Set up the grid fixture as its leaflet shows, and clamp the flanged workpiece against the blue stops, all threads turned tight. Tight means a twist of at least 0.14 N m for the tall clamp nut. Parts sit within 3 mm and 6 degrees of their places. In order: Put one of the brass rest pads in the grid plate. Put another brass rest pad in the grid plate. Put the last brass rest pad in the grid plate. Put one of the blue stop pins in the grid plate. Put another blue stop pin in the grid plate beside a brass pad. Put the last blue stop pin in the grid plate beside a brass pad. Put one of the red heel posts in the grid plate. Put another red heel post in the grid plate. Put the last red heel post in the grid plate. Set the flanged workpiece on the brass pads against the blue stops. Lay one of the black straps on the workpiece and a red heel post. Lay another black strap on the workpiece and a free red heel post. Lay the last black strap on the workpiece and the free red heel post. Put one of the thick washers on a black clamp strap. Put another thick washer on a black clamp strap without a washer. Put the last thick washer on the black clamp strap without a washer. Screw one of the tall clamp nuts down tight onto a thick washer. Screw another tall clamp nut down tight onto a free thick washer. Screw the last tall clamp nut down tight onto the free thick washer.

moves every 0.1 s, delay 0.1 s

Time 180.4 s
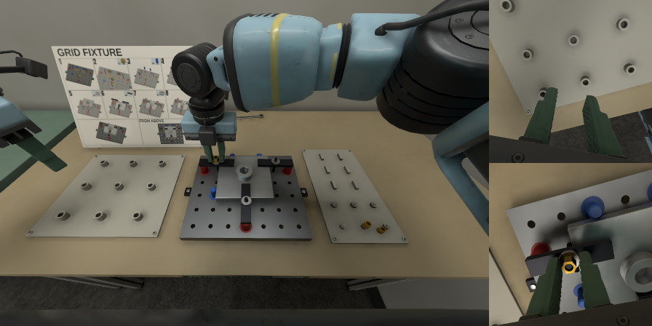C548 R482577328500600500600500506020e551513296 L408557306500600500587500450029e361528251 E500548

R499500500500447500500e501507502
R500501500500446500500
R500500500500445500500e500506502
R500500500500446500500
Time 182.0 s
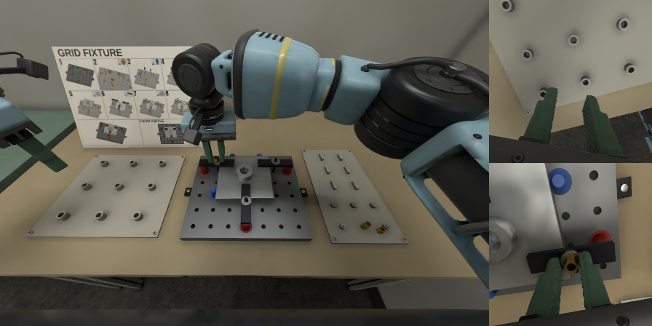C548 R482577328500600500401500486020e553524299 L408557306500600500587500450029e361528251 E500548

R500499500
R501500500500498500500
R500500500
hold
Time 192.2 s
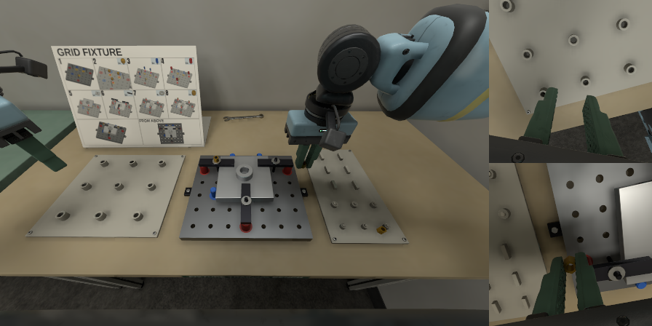C548 R534570318500600499401500490012e604519287 L408557306500600500587500450029e361528251 E500548

R475503520500457501500
R481507515500465501500
R488510510501475501500
R494507505501487500500
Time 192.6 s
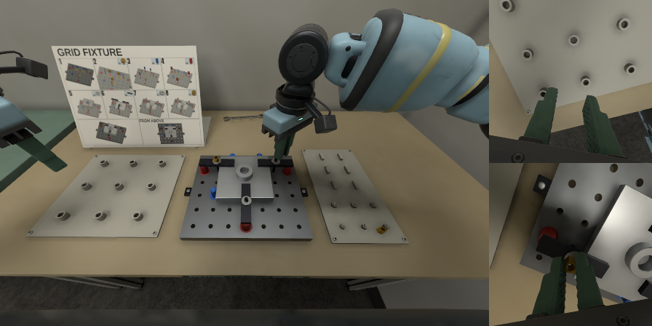C548 R523571326500600499425500434012e593522294 L409557306500600500587500450029e361528251 E500548

R498502501500496500500
R500500500
hold
hold
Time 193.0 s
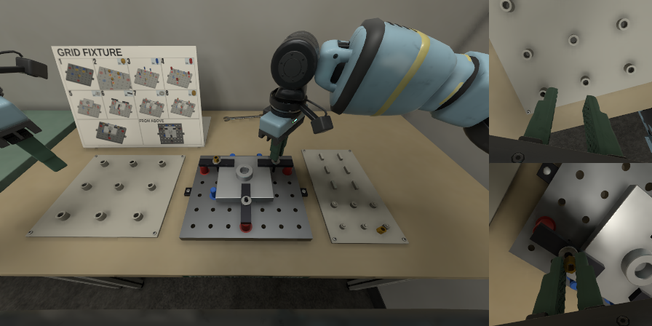C548 R522573328500600500433500426012e591524295 L409557306500600500587500450029e361528251 E500548

R501503500
R502506500
R501508501
R500507501
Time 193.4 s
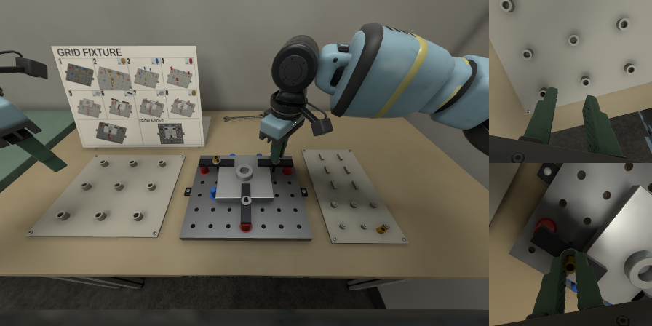C548 R522575328500600500432500426012e591524295 L408557306500600500587500450029e361528251 E500548

R500505500
hold
hold
R501502499500522500500e501497499
R501502499500545500500
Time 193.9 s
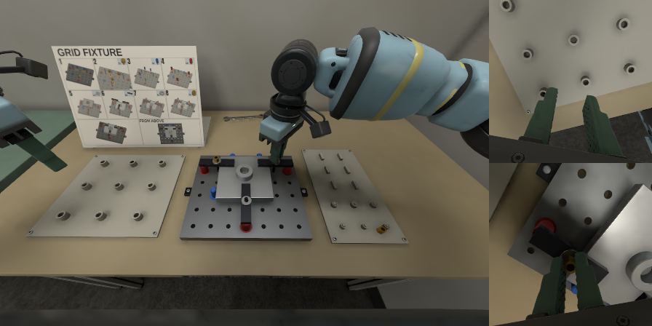C548 R522576328500600500432500426012e591525295 L408557306500600500587500450029e361528251 E500548

R500502499500554499500e499493499
R500502499500555499500
R500503499499555499500e499494499
R500503499499555499500
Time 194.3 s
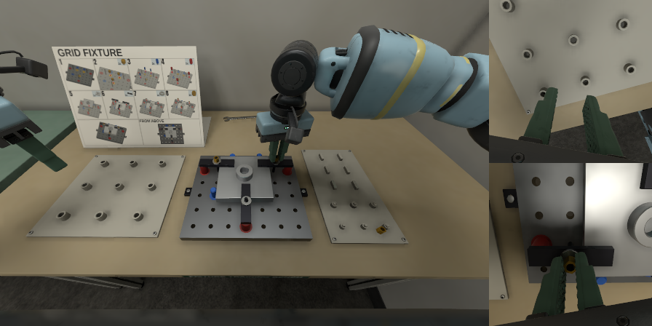C548 R522576328500600500401500490012e591523294 L409557306500600500587500450029e361528251 E500548

R500503499500555499500e499494499
R500503500500555499500
R500503500499555499500e497492499
R500503500499555499500
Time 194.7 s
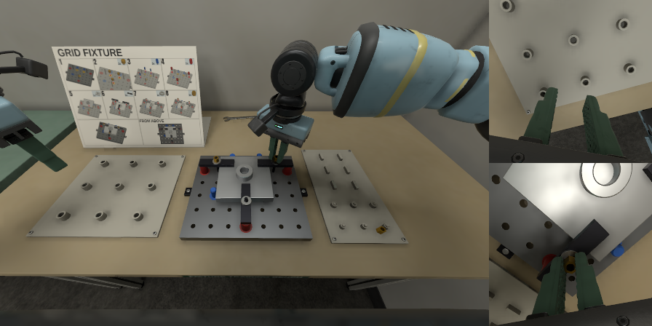C548 R522576328500600500424500565012e591520294 L408557306500600500587500450029e361528251 E500548

R500503500499554499500
R500503500500555499500e498494499
R500503500500555499500
R500503500500555500500e498491498
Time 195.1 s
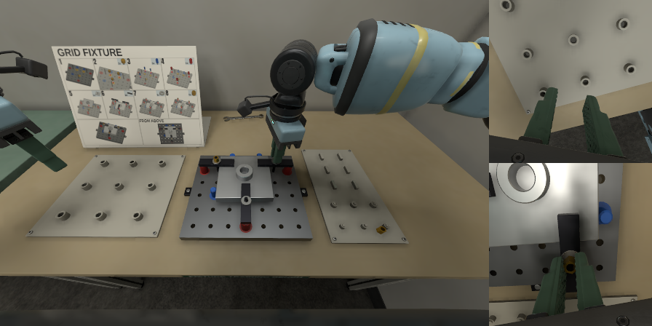C548 R522576328500600500495500600012e590517293 L408557306500600500587500450029e361528251 E500548

R500503500499554500500
R501503500499554499500
R501503500500555499500e497491498
R501503500500555499500
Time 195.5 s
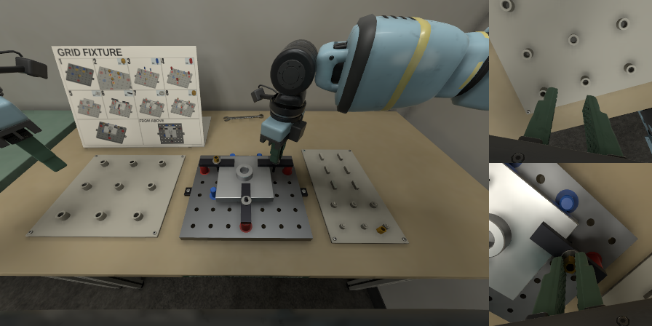C548 R522576328500600500569500573012e590514293 L408557306500600500587500450029e361528251 E500548

R501503500499555499500
R501503500499555499500e497492498
R501503500500554499500
R501503500500555499500e496489497
